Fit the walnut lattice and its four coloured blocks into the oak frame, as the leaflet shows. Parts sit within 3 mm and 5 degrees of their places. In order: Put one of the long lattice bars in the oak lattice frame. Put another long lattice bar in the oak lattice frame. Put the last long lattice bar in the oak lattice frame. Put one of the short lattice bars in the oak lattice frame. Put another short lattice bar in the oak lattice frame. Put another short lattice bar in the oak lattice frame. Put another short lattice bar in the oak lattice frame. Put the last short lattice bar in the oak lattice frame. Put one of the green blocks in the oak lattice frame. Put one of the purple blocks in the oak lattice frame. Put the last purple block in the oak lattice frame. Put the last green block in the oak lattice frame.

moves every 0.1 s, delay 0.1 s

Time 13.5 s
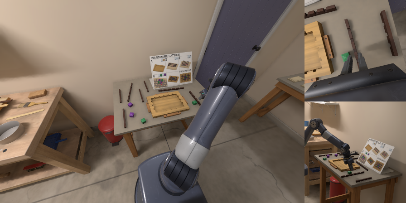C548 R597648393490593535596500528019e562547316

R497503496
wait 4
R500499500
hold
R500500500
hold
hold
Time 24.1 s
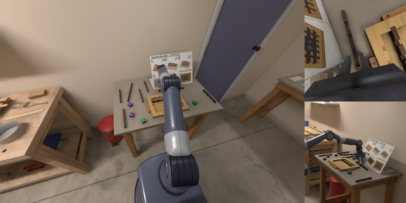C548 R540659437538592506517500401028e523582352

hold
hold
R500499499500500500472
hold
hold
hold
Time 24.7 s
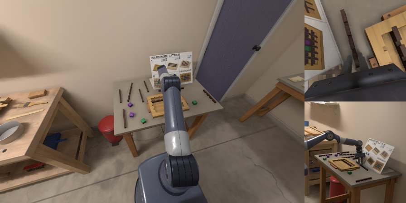C548 R541659437538592506517500401013e523582352

hold
hold
R500497499
R499487497
R498474494501500500500
R494467481502499500500
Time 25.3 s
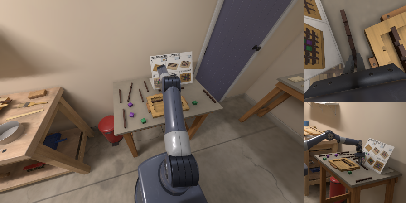C548 R540656436538592507517500401011e523578350

R490468468503498500500
R487477457503497500500
R485487452503497500500
R485494450504497500500
R484498449504497501500
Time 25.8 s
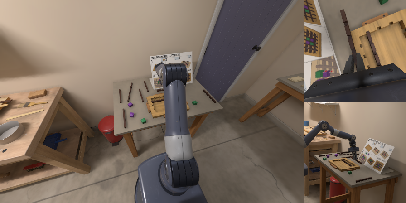C548 R533644413537591516522508403011e520550331

R485502450504497501500
R486506452503498501500
R489513463502498500500
R493517476502499500500
R497512488
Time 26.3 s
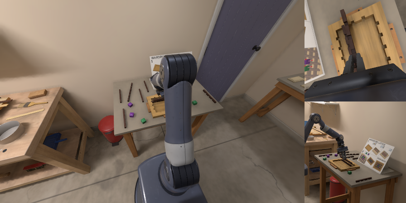C548 R526648393536591523526514404011e518540317

hold
hold
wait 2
R500500499
R500502499
R500504499
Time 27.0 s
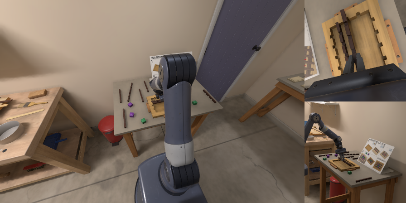C548 R526650391536591523526514404011e517540317

R500505500500499501500
R500506500
R501506499
R500504499
R498501498
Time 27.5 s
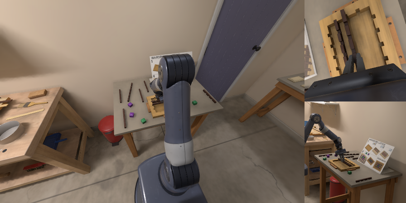C548 R526654391534591523526514405011e517541319

R497500498
R498501499500500501500
R499502499500500502500
R500501497
R500502497497500500500
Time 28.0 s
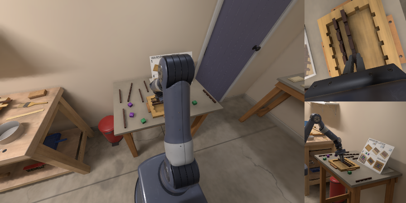C548 R525654390534591524526515405011e517541319

R500503498491500498500
R499503499488500497500
R499504499491500498500
R499505499
R499505499
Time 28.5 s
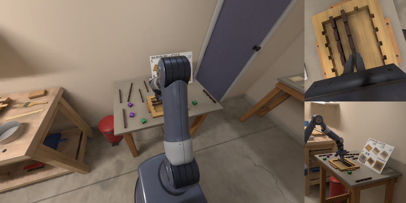C548 R525656390536593510526501404011e516545324

R499505499
R499504499
hold
hold
R500499499500500500500
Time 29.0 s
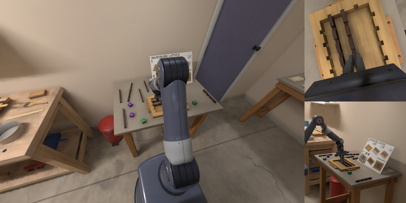C548 R525657390537592511526501404011e516545325

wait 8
R500499499500500500517
hold
hold
hold
hold
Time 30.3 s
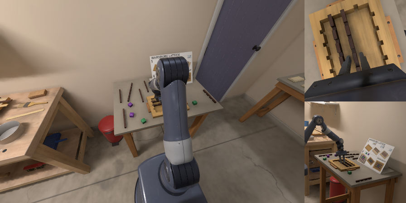C548 R525657390537592511526501404028e516545325

hold
R500494500500500501500
R497482501500499501500
R489474504500495501500
R476475510500488500500
R467483514500484500500
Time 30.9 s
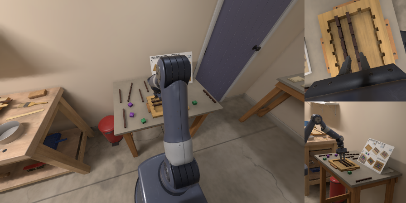C548 R519648392535592514535501406028e514542320

R463490515500483500500
R463495515500483500500
R463498516500483500500
R463499516500482500500
R463499515500482500500
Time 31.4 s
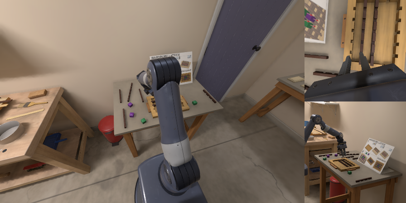C548 R499645401530592525564500423028e507545322

R463499515500483500500
R463500515500483500500
R463500515500482501500
R463499515501482501500
R463499515501482500500
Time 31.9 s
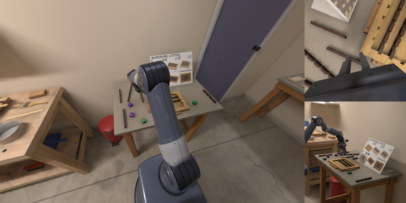C548 R478645410520592533586500449028e499551325

R463500515500483500500
R463500515500483500500
R463499515501482501500
R463500514501482501500
R464501514500483501500
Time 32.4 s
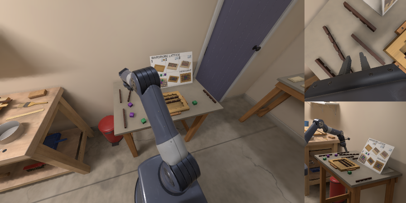C548 R457646418508592538598500480028e491559329

R467504513500485500500
R474510509500487500500
R482511506500491501500
R493505503501496501500
hold
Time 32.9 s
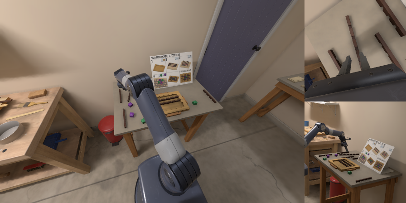C548 R444650423500592539600500500028e486568333

hold
hold
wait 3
R502498499
hold
hold
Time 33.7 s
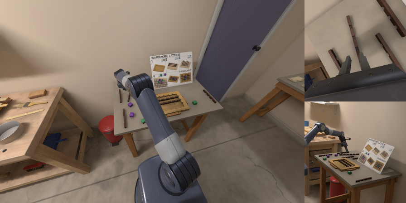C548 R444649423500592539600500500028e487567333

hold
R505505500
R509511500
R508516501
R503517502
R501515502
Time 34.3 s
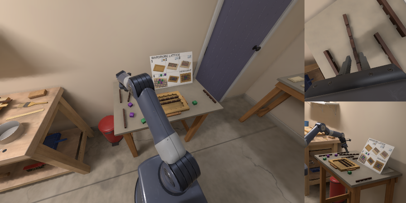C548 R447655424500592539600500500028e487569335

R501510502
R501504501
hold
R501499499
hold
R501499499500500500472
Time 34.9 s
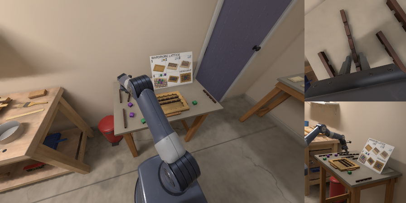C548 R447659424500592539600500500028e487571336

hold
hold
hold
hold
hold
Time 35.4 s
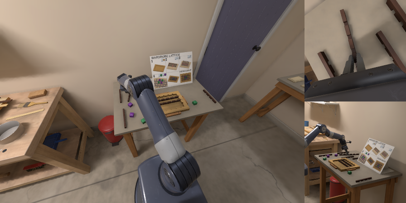C548 R447659424500592539600500500011e487571336

R501497499
R503486499500501500500
R507475497500503500500
R518470490500508501500
R531472484500513502500
R538479481501516502500
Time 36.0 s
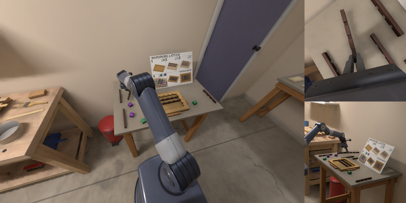C548 R452649421502592539600501491011e491561330

R540488479501518501500
R540493479501519501500
R540496479500518501500
R540498478501518501500
R540499478501518502500
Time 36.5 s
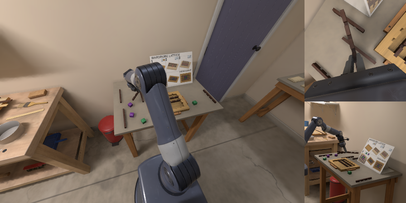C548 R474644410513592538591504459011e500548322

R540499479501518501500
R540498479501518501500
R540498478502518501500
R540499478502518501500
R540499478501518501500
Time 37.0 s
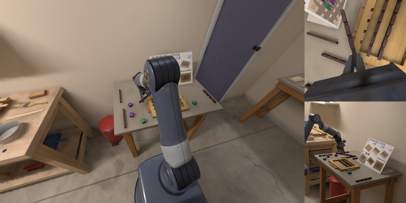C548 R496644399523591535571509431011e509540315

R540499478501518500500
R540499478502518500500
R540500478502518500500
R539502478502517500500
R537506479502517500500
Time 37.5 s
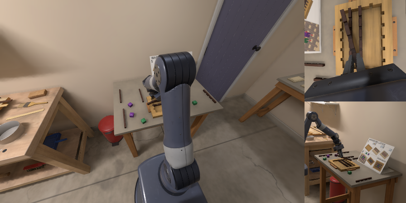C548 R518644387532590528543512411011e516536310

R529513484501513500500
R521516489500509500500
R511511494500505500500
hold
R500500499
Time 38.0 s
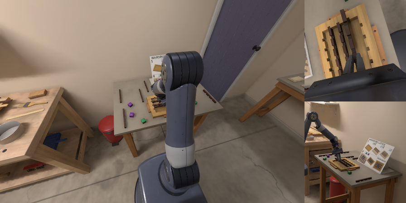C548 R529650381537590523526514405011e519536311

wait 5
R500500499
hold
hold
R500499500
R500500500
R500503499
R500505498501500501500
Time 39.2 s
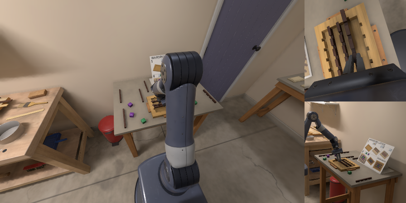C548 R529651381537590523527513405011e519536312

R500505499
R500505499
R500505499
R498503499
R497501499
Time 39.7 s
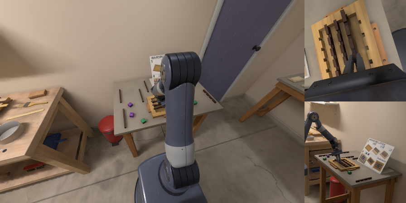C548 R528654380536590524527514405011e518537313

R498501499500501501500
R500502499
R500502498500500501500
R501502497499500500500
R501502498494500499500
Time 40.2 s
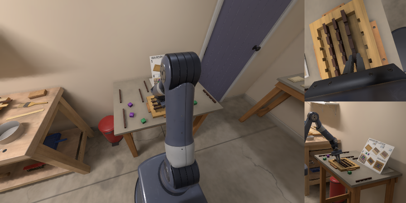C548 R528654380535591523526514405011e518537313

R500503499488500497500
R500504499489500497500
R500505499
R500505499
R500505499500500500500
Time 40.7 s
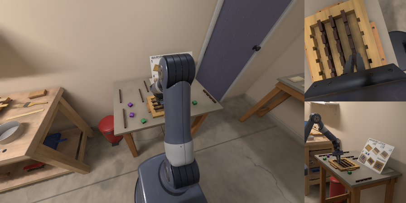C548 R528657380538592511526501404011e517541318

R500504499
hold
hold
R500499499500500500500
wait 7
R500499499500500500517
hold
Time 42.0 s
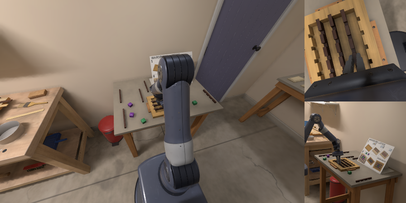C548 R528658380538592511526501404012e517541319

hold
hold
R500497500
R498485501500498500500
R494474504500494501500
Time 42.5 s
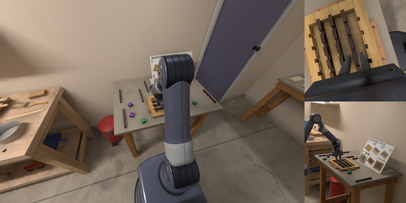C548 R527655380538592511527500404028e517540317

R487476508500488501500
R482483511500484500500
R480489513500482500500
R479493513500481500500
R479496513500481500500
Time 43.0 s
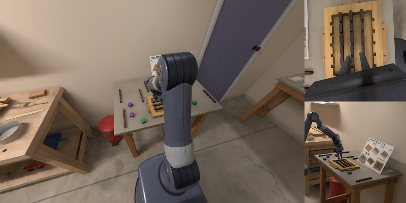C548 R518646386533592522555500416028e515537312

R479497513500481501500
R479499513499481501500
R478499513499481500500
R478499513500481500500
R479499512500482501500
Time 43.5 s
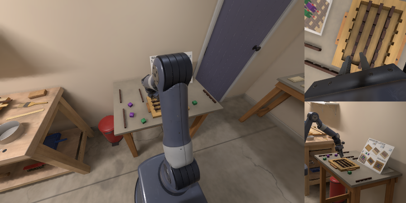C548 R505645393523592531581500442028e512538314

R479499512500482501500
R479500512500481501500
R479500512500481500500
R479499512500482500500
R478500512500481501500
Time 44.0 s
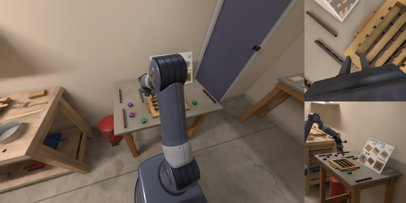C548 R493645400510592537596500474028e510541316

R478500511500481501500
R479499511500481500500
R479500511499481500500
R478502511499482500500
R479503510500482501500
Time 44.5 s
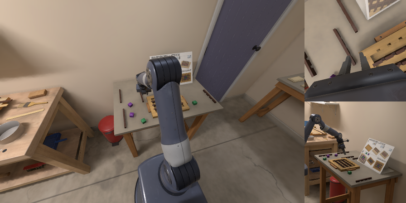C548 R481646407497593537600499509028e507544321

R483507508500485501500
R488509507500489500500
R494506503500494500500
hold
hold
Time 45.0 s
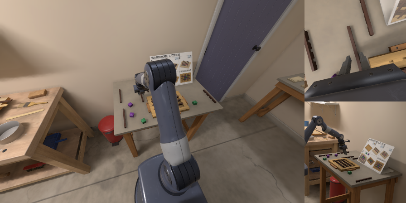C548 R475649410490593536596500527028e506548324

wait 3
R501498499
hold
R501499499
hold
hold
R501504500
R501511502
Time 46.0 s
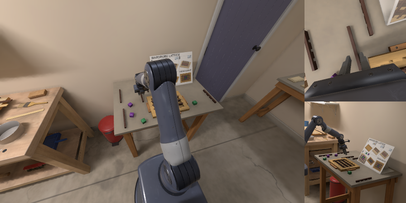C548 R475649410490593536596500527028e506548324

R500517503500499500500
R500518503
R500516502
R500511502
R500507501
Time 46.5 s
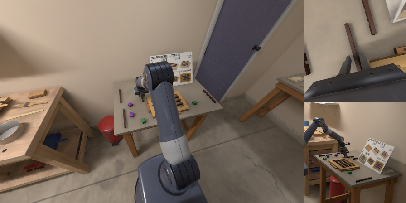C548 R475658412490593536596500527028e504552329

hold
hold
R501499499500500500472
hold
hold
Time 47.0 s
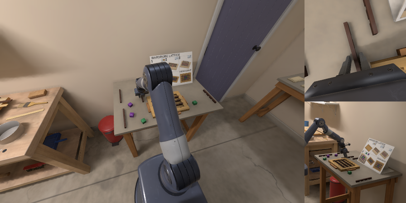C548 R475659412490593536596500527018e504553330

hold
hold
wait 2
R502492499
R503481498
R513472496501500500500
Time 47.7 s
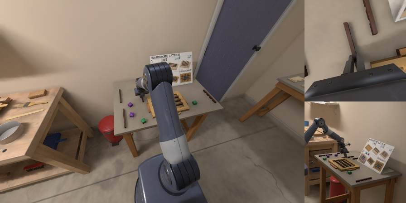C548 R475657412490593535596500527011e505551328

R526470493501500499500
R537474490501500498500
R545482489501501498500
R548490488501501498500
R550495487501500498500
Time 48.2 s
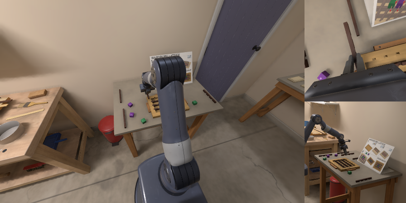C548 R493644407493592538596497527011e516541319

R549498487501500497500
R549499487501500497500
R549499487501500497500
R549499487501501498500
R549499487501501498500
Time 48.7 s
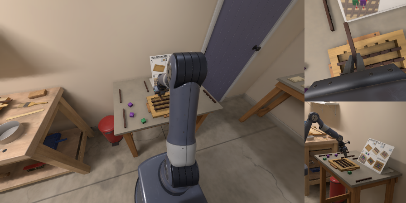C548 R520644401497592540596492527011e526536312

R549499487501500497500
R548502488501500497500
R546506488501500497500
R539511489
R527516493
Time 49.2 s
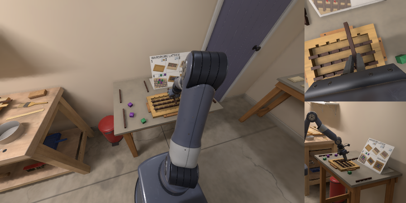C548 R546646394501591542596487527011e536535310

R514514496500501499500
R505506498
hold
hold
hold
